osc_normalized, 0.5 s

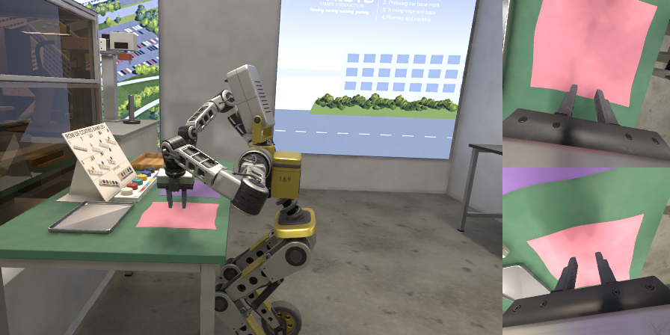R 314 150 79, -5 29 -96, -98 -18 0, 34. L 274 354 77, 6 -29 -96, -98 -18 0, 33. Base. Camera -105 1417 460, 13 -97 -22, -99 -14 5

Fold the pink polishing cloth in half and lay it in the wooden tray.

[-0.008, -0.009, -0.341, -0.001, 0.001, -0.014, 0.38, 0.006, -0.004, -0.339, 0.000, 0.001, -0.014, 0.40, 0.000, 0.000, 0.000]
